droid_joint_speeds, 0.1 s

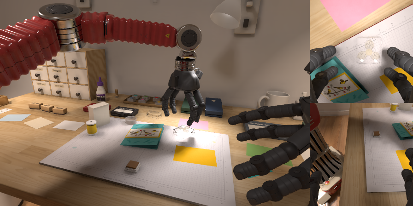R joints 96 10 -49 62 121 -107 21, 553 33 146, -59 60 -53, 71 70 0, 126, tips 18 -74 147, 18 74 147, -18 74 147, -18 -74 147. L joints -41 139 55 76 -65 84 -48, 655 335 66, 0 1 -100, 26 -96 0, 75, tips 18 46 146, 18 -46 146, -18 -46 147, -18 46 147. Torso joints 178. Camera 318 -121 305, 44 83 -33, 89 -46 2

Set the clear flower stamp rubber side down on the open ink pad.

[-0.01, 0.01, 0.01, 0.01, 0.00, 0.00, 0.00, 0.00, 0.000, 0.000, 0.000, 0.000, 0.000, 0.000, 0.000, 0.000, 0.000, 0.000, 0.000, 0.000, -0.04, 0.03, -0.01, 0.12, -0.01, -0.10, 0.05, 0.40, 0.000, 0.000, 0.000, 0.000, 0.000, 0.000, 0.000, 0.000, 0.000, 0.000, 0.000, 0.000, 0.000]
